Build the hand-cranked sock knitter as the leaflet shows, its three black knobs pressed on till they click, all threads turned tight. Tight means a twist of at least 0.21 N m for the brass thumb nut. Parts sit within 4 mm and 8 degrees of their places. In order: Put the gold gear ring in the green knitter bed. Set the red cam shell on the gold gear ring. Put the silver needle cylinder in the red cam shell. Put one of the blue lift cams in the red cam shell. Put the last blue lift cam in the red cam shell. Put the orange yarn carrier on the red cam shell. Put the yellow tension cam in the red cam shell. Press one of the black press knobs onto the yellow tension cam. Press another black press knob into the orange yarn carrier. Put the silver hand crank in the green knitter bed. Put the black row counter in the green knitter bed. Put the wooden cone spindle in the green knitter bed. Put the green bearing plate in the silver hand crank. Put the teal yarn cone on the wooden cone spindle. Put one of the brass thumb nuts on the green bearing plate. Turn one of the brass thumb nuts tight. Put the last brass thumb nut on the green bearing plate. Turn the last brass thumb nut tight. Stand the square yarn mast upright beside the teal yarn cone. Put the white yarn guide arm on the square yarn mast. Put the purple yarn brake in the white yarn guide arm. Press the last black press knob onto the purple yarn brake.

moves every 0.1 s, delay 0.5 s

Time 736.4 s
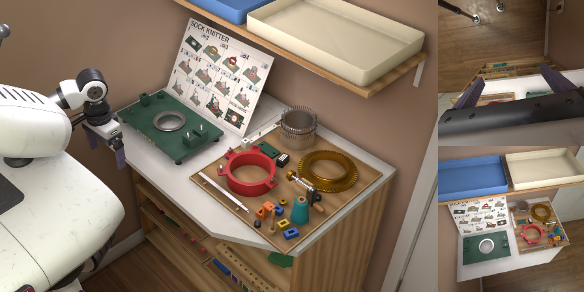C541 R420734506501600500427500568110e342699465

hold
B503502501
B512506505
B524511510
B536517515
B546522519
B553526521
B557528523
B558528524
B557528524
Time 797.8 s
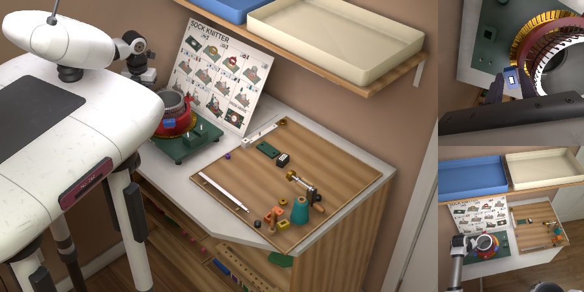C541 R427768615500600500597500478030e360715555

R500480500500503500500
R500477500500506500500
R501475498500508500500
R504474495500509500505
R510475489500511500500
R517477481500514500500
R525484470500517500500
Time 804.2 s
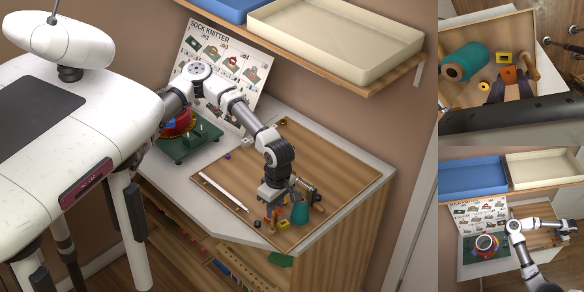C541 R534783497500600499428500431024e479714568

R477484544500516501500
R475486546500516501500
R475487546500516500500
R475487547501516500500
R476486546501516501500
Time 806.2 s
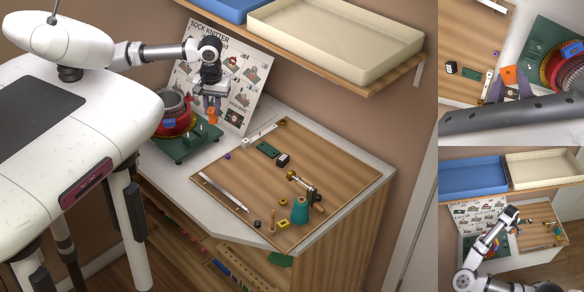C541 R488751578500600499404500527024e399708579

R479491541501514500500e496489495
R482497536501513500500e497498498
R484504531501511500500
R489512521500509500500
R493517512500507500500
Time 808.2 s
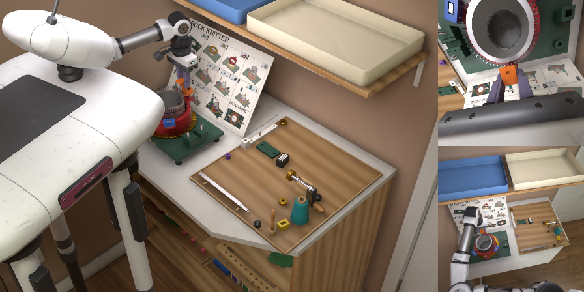C541 R464755621500600500433500574024e387710575

R500504500
R500507500
R500508500
R500506500
hold
hold
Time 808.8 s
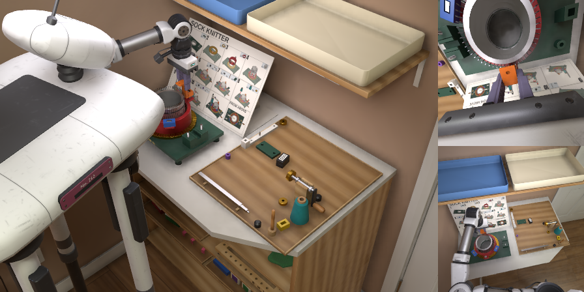C541 R464757621500600500433500574024e387711575

hold
hold
R500501500500500500510
R500501500500500500508
hold
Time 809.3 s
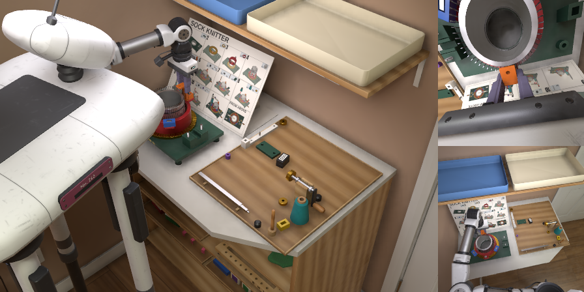C541 R464760621500600500433500574024e387713575

hold
hold
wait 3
R500495500
R500491500
R500490500
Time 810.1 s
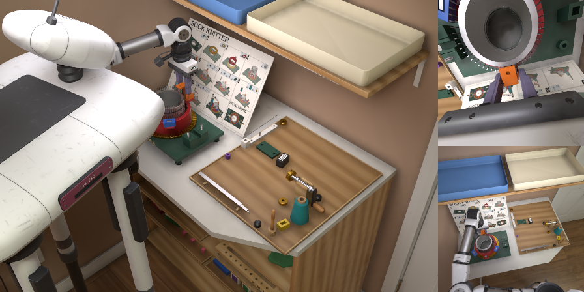C541 R464760621500600500433500574032e387713575

R500490500
R500490500
R500490500
R501489499
R501489498
R502489496500501500500
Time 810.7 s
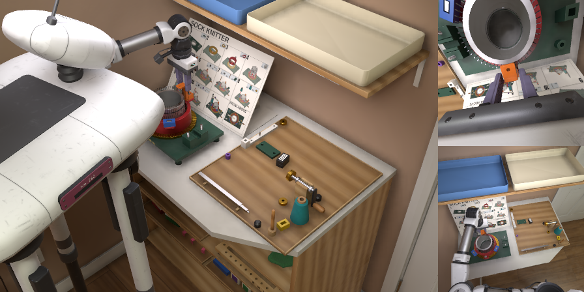C541 R464757621500600500433500574032e387711575

R504490493
R507492487
R511494480500501500500
R516499471
R521504462500502500500
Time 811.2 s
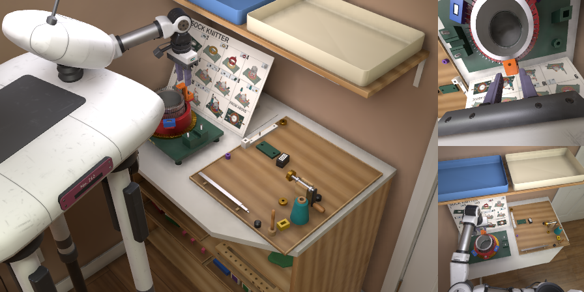C541 R465751620500600500433500575032e388709575

R524509457
R525511454499502500500
R526512454499502500500
R526513454499502500500
R526513454500502500500
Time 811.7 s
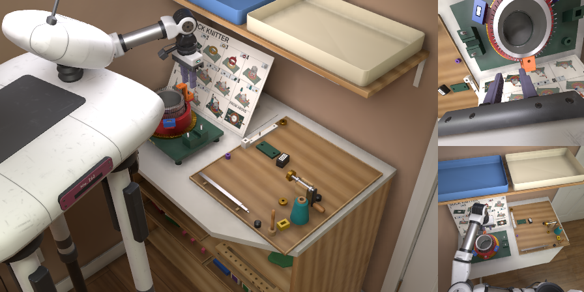C541 R471749610500600501435500576032e388706575

R526513454500502500500
R526512454500502500500
R526512454499502500500
R525512454499502500500e533497506
R525513454500502500500e536496505
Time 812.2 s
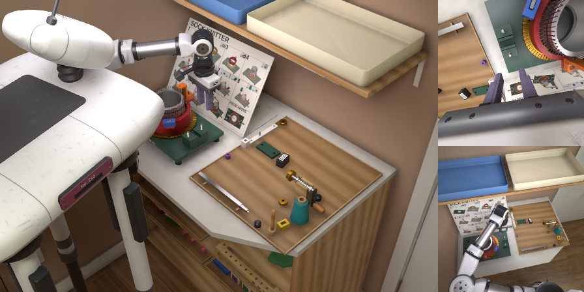C541 R485755586500600500437500578032e394706578

R526512454500502500500e539497504
R526512454500502499500e543498502
R526512454499502499500
R526512454499502500500
R526513454500502500500
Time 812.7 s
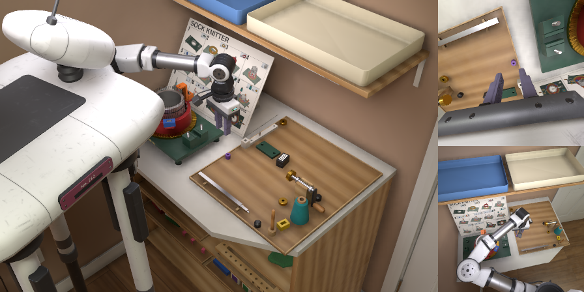C541 R499761562500600500440500580032e409706582

R526512454500502500500
R526512454500502500500
R526512454499502499500
R526512454499502499500
R526512455500502500500
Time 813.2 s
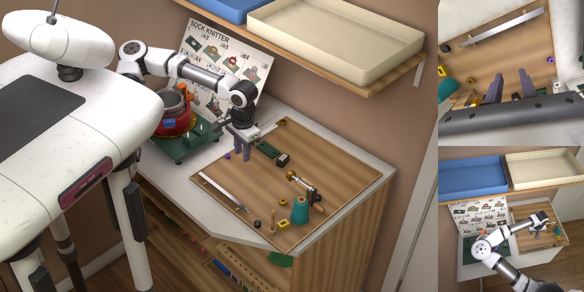C541 R514768538500600500443500582032e433705583

R525513455500502500500
R524514456500502499500
R521515462500502499500
R518516469
R512516479499501500500
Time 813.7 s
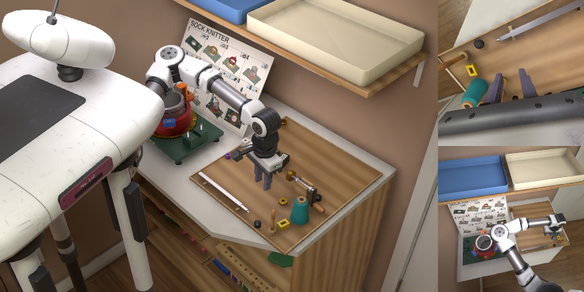C541 R528774514500600500446500584032e460706577

R507515488
R503509495
hold
hold
hold
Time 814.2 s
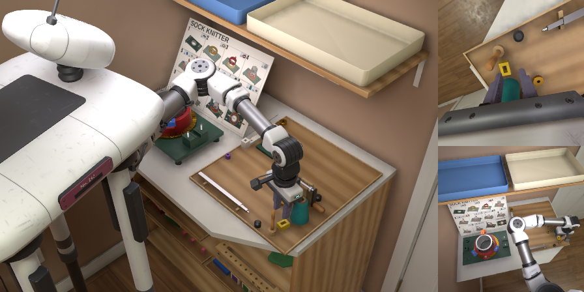C541 R540782494500600500449500586032e482710565

R500506500500501500500
R500513500
R500513500
R499509500
R499506501
R500504501
